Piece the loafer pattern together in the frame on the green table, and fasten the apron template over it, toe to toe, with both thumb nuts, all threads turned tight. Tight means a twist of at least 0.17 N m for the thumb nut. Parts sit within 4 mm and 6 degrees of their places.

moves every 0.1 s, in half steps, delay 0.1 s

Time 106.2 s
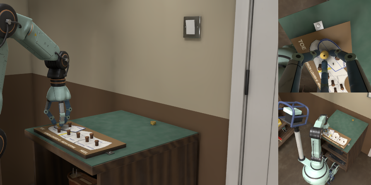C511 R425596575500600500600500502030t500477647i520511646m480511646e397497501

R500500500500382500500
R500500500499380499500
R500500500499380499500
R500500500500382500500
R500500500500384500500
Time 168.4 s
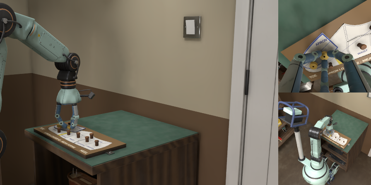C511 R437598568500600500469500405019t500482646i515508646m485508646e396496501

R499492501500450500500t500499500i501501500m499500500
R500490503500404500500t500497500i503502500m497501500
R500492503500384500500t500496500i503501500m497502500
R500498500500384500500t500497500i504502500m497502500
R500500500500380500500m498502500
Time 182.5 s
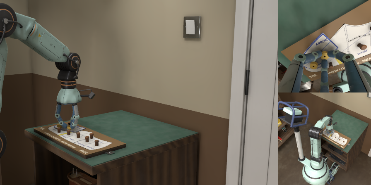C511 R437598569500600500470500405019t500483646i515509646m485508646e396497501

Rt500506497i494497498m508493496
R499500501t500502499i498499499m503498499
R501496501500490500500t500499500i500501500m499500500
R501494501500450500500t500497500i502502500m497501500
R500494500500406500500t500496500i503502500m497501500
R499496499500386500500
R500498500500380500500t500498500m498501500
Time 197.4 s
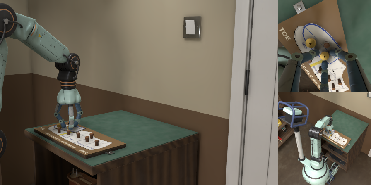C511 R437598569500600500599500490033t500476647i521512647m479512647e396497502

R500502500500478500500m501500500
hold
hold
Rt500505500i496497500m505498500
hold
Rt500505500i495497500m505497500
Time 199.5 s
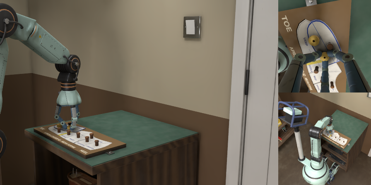C511 R437599569500600499600500503017t500484646i515507645m487510646e397497502

R499498501500516500500
R500498503500516500500
R500498503501514499500
R499498501501510499500i468486478m527479478
hold
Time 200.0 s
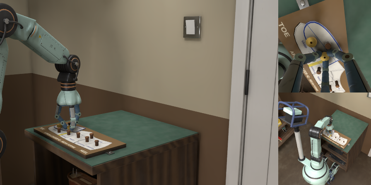C511 R437599569500600500599500490017t500484646i516506645m488511646e397497502

hold
R500498503501510501500i467487477m526478478
R500498503501518501500
R500498503500522500500
R500498503500524500500i467488477m525477478
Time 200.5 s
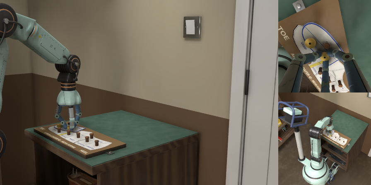C511 R437599568500600500598500480017t500484646i516506646m488511646e396497502

R500498503500524500500
R500498503500524500500
R500498503500524500500i466489477m525476477
R500498503500524500500
R500498503500524500500
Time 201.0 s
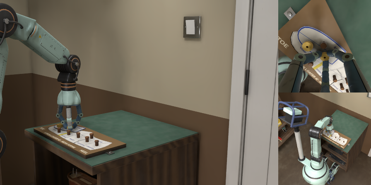C511 R436599569500600500592500460017t500484646i516506646m488511645e397497502

R501498501500524500500i466490477m524474477
R501498501501524499500
R501498501501524499500t501524486i465492477m523473477
R500498503500524500500
R500498503500522500500
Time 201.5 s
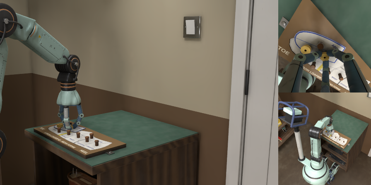C511 R436599569500600500580500440017t500484646i516506646m488511646e397497502

R501498501500514500500t501524486i465492477m523472477
hold
hold
R501498501500510500500
R501498501500516500500t501524486i464493477m522471477
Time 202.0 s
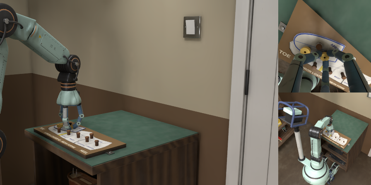C511 R437599569500600500575500434017t500484646i516506646m488511646e397497502

R501498501500518500500
R501498501500518500500
R501498501500518500500
R501498501500518500500
R501498501501518499500t501524486i464494477m522471476
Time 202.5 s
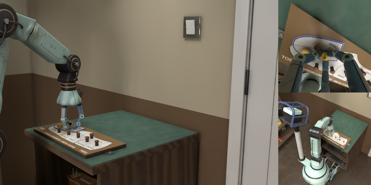C511 R437599569500600500565500424017t500483646i515506646m487510646e397497502

R501498501501518499500
R500498500500518500500
R497500500499518501500t501524486i466496478m523469476
hold
hold
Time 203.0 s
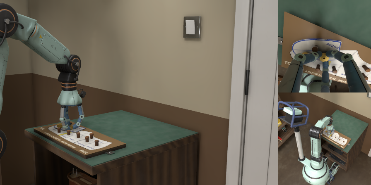C511 R437599569500600500554500416017t500484645i513505645m486512646e397497502

Rt501524486i467498479m523467475
hold
Rt501518490i473495484m521474481
Rt500506497i491498496m508491496
R496498499t500499500i501501500m499500500
Rt500497500i502502500m497501500
Rt500495500i503503500m495501500
R500500500t500489500i507508500m490502500
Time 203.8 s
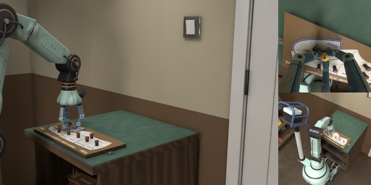C511 R437599569500600500553500415022t500481646i517506646m484513646e397497502

Rt500488501i508509500m492501500
Rt500488501i506507500
Rt500490501i502502500
R500498503t500491502i500500501
R500496503
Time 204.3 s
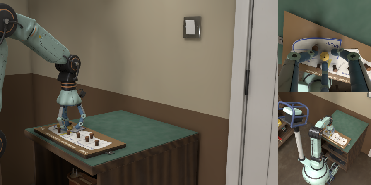C511 R437599568500600500553500415041t500472645i525514646m476514646e397497502

R502484504
R502468504501502499500
R501444501508502494500t500498501
R500426497514500491500t500502501
R498418496521500486500t500506500
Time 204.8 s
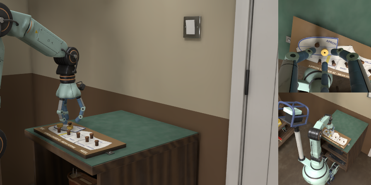C511 R437588569504600505553503415045t500465648i524514647m476514646e392496495

R497416497525500482500t500506499
R497426497523500483500t500504499
R500436497521500486500t500502499
R500454497514500491500
R500470500510500493500
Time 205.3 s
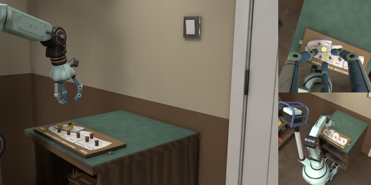C511 R437570569516596524554511416041t500471647i524514647m476514646e384496480

R500486500
R500496500
hold
hold
hold
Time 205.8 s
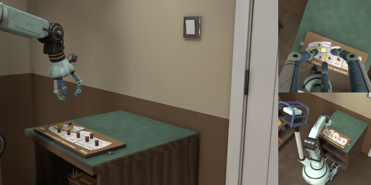C511 R437567569519595526554512417040t500472646i524514647m476514646e383496477

hold
hold
hold
hold
hold
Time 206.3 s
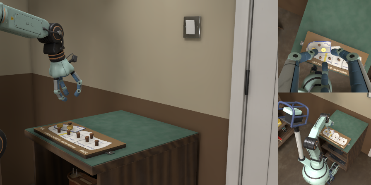C511 R437567569519595526554512417040t500472646i524514647m476514646e383496477

done
